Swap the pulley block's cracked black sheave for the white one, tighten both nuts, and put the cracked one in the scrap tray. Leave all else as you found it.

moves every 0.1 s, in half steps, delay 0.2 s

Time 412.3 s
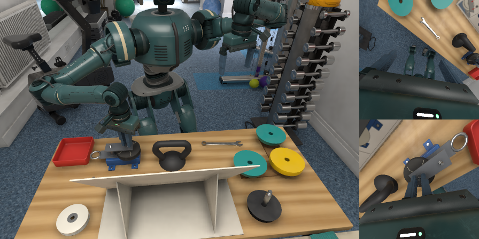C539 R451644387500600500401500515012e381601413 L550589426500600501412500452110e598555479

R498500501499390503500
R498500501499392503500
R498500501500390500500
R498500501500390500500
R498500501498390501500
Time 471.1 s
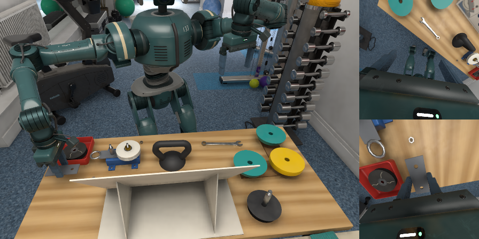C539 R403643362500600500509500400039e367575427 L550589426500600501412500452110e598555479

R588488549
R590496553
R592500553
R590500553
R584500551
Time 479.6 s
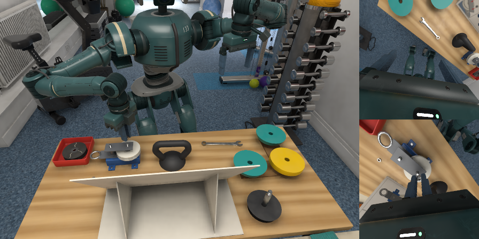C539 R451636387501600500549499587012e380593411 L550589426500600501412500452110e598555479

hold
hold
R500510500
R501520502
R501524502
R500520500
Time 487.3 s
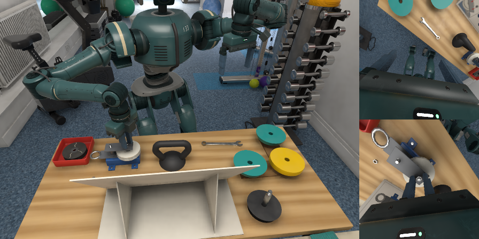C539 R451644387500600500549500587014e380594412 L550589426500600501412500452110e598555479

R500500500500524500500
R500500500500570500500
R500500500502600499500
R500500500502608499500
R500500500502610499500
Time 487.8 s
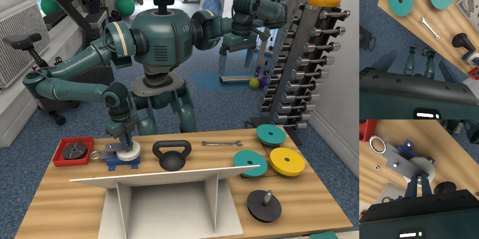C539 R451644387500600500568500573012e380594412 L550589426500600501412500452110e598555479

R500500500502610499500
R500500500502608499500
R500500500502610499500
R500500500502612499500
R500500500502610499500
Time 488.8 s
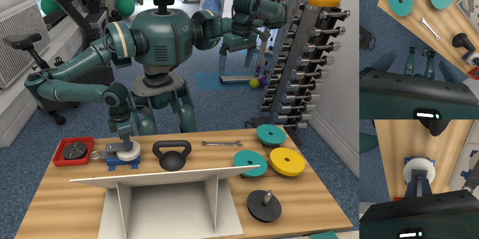C539 R451644387501600500520500402012e380596412 L550589426500600501412500452110e598555479

R498500501502610499500
R500500500502610499500
R500500500503608501500
R499500503503610501500
R499500503502610499500
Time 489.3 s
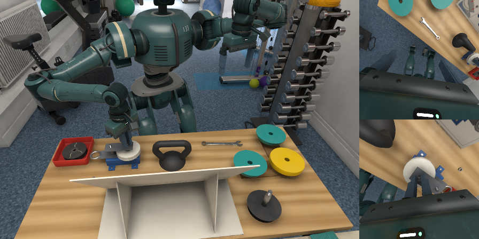C539 R451644387501600500425500433012e380596412 L550589426500600501412500452110e598555479

R499500503502608499500
R501500502502610499500
R501500502502610499500
R501500502502608499500
R501500502502598499500
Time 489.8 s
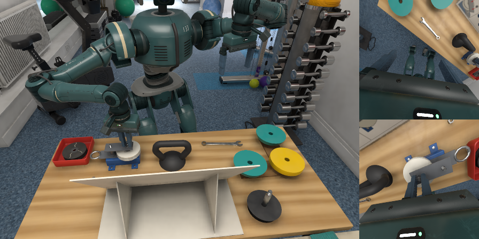C539 R451644387500600499405501531012e380597412 L550589426500600501412500452110e598555479

R501500502502578499500
R501500502502550499515
R501500502502522499508
hold
hold
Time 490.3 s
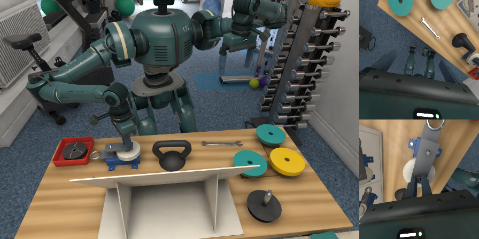C539 R451644387500600500448500585017e380598412 L550589426500600501412500452110e598555479

R499500498500476500500
R499500498498432501500
R500500500498400501500
R500500500498390501500
R500500500498390501500
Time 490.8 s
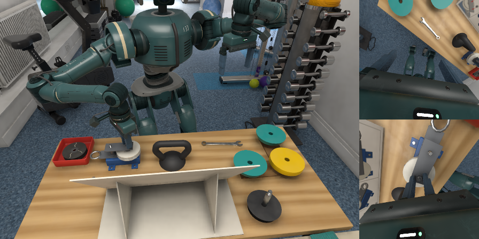C539 R451644387500600500423500564020e380598412 L550589426500600501412500452110e598555479

R500500500500390500500e497488499
R500500500500390500500
R500500500498392501500
R500500500498390501500
R500500500500390500500
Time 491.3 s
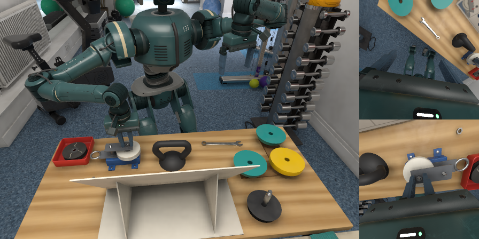C539 R451644387500600500406500466020e380596412 L550589426500600501412500452110e598555479

R500500500500390500500
R500500500497390499500
R500500500497390499500
R500500500498390501500
R500500500500390500500
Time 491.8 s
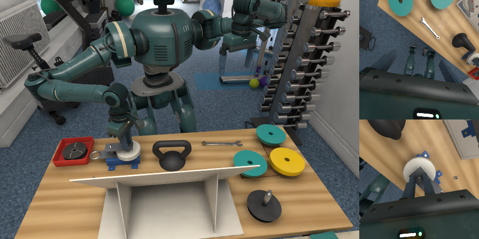C539 R451644387501600500482500402020e380595412 L550589426500600501412500452110e598555479

R500500500500390500500
R500500500498390501500
R500500500498392501500
R500500500498390501500
R500500500498390501500
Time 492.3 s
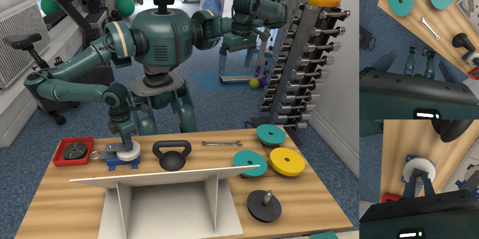C539 R451644387500600500576500435020e380595412 L550589426500600501412500452110e598555479

R500500500498390501500
R500500500500392500500
R500500500500390500500
R500500500498392501500
R500500500498402501500
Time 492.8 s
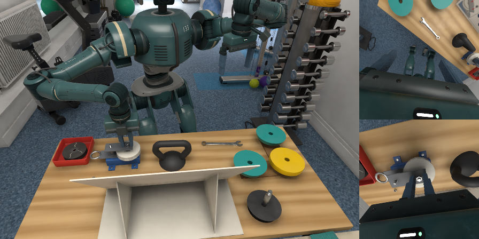C539 R451644387500600500594499533020e380594412 L550589426500600501412500452110e598555479

R500500500498422501500
R500500500500448500500
hold
R500500500500496500500
hold
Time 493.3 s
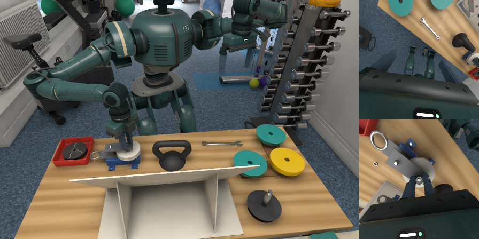C539 R451644387500600500549500587020e380594412 L550589426500600501412500452110e598555479

hold
R500500500500500500480
hold
hold
hold
R500500500500526500500
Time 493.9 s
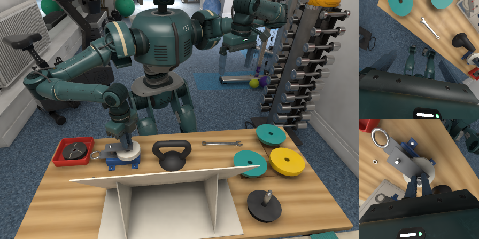C539 R451644387500600500549500587013e380594412 L550589426500600501412500452110e598555479

R500500500500570500500
R500500500502598499500
R500500500502608499500
R500500500502610499500
R500500500502610499500e500498500
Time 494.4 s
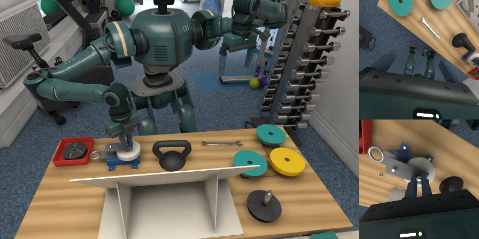C539 R451644387500600500587500549012e380595412 L550589426500600501412500452110e598555479

R500500500502610499500
R500500500502608499500
R500500500502608499500
R500500500502610499500
R500500500502610499500
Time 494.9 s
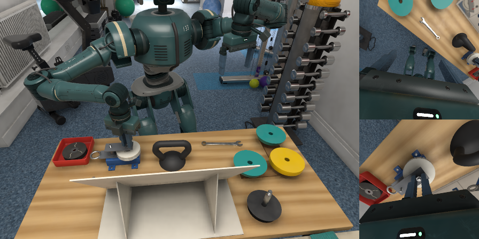C539 R451644387500600500586500449012e380595412 L550589426500600501412500452110e598555479

R500500500502610499500
R500500500502610499500
R500500500500610500500
R498500501501610502500
R498500501502608499500e502496499
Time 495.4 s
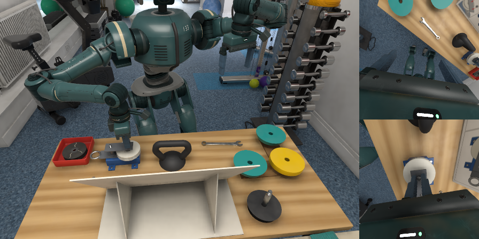C539 R451644387501600500499500400012e380596412 L550589426500600501412500452110e598555479

R500500500502608499500
R500500500502610499500
R501500502502610499500
R501500502502610499500
R499500503502608499500
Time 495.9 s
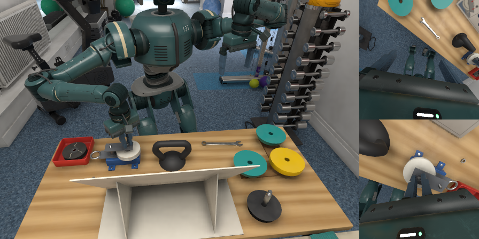C539 R451644387501600500413501450012e380596412 L550589426500600501412500452110e598555479

R501500502502608499500
R501500502502610499500
R501500502502610499500
R501500502502598499500
R501500502502578499500
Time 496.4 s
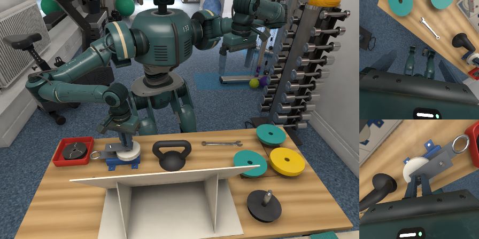C539 R451644387500600499413501550012e380598412 L550589426500600501412500452110e598555479

R501500502502552499515
R501500502502524499508
hold
hold
R499500498500474500500
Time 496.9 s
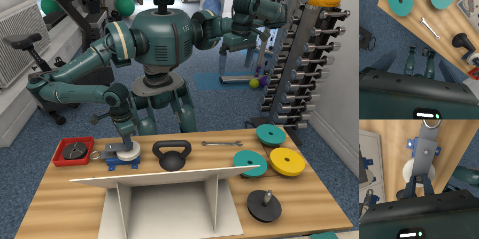C539 R451644387500600500450500586020e381598412 L550589426500600501412500452110e598555479

R499500498500430500500
R500500500498400501500
R500500500498390501500
R500500500498390501500
R500500500500390500500e499490498
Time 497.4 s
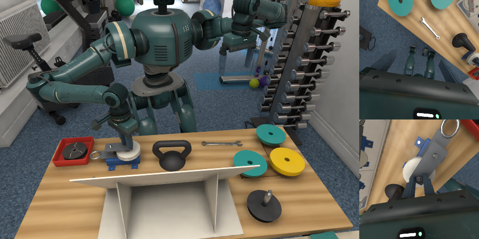C539 R451645387500600500412500547020e380598412 L550589426500600501412500452110e598555479

R500500500500390500500
R500500500497392499500
R500500500497390499500
R500500500498390501500
R500500500500390500500
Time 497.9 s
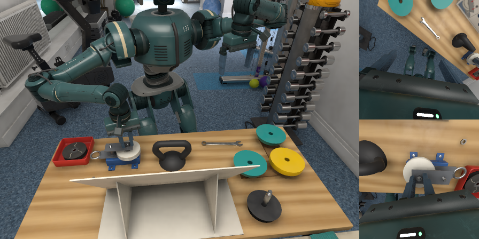C539 R451645387501600500415500447020e380596412 L550589426500600501412500452110e598555479

R500500500500390500500
R500500500498390501500
R500500500498390501500
R500500500498392501500
R500500500498392501500
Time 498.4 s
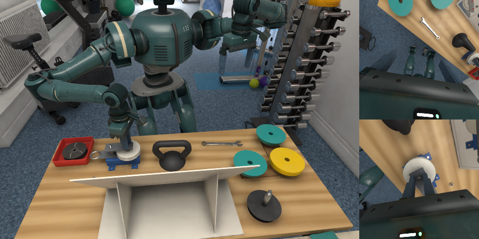C539 R451645387500600500504500400020e380596412 L550589426500600501412500452110e598555479

R500500500500390500500
R500500500500390500500
R500500500498390501500
R500500500498390501500
R500500500500390500500
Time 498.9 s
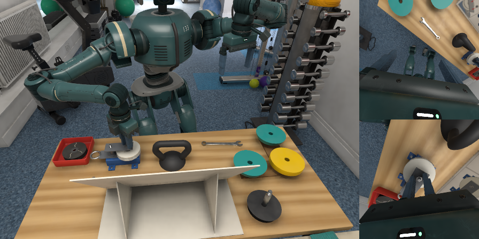C539 R451645387500600500588500452020e380595412 L550589426500600501412500452110e598555479

R500500500500392500500
R500500500498392501500
R500500500498390501500
R500500500498400501500
R500500500500422500500
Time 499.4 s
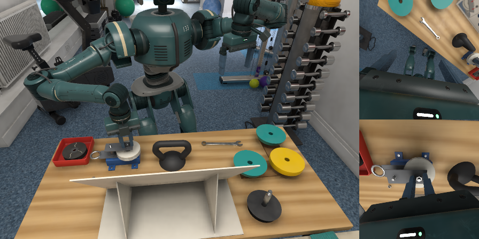C539 R451645387500600500591500542020e380595412 L550589426500600501412500452110e598555479

R500500500500448500500
hold
R500500500500496500500
hold
hold
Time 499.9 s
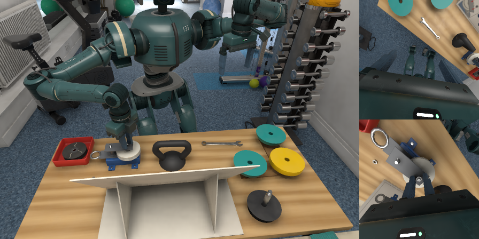C539 R451645387500600500549500587020e380594411 L550589426500600501412500452110e598555479

R500500500500500500480
hold
hold
hold
R500500500500526500500
R500500500500570500500
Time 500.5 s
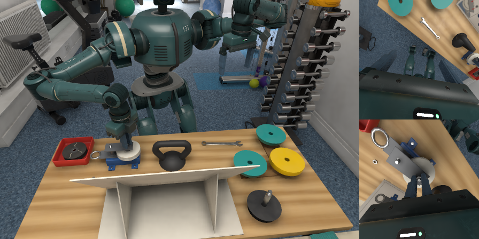C539 R451645387500600500549500587012e380594411 L550589426500600501412500452110e598555479

R500500500502600499500
R500500500502608499500e497492499
R500500500502608499500
R500500500500610500500
R500500500500610500500
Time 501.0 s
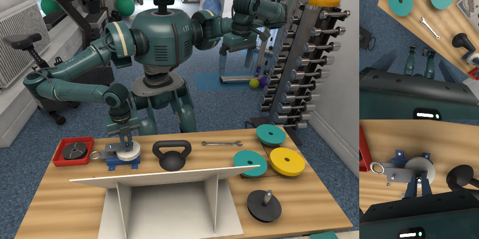C539 R451645387500600500598500520012e380594411 L550589426500600501412500452110e598555479

R500500500502610499500
R500500500502610499500
R500500500502610499500
R500500500500610500500
R500500500500610500500
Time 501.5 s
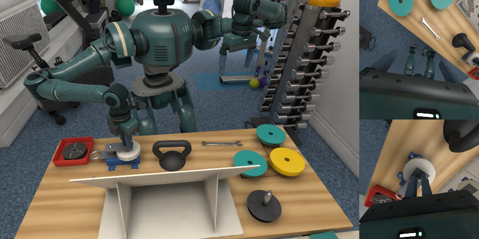C539 R451645387500600500566500425012e380595411 L550589426500600501412500452110e598555479

R500500500502610499500
R498500501502608499500
R498500501500610500500
R498500501500610500500
R500500500502610499500
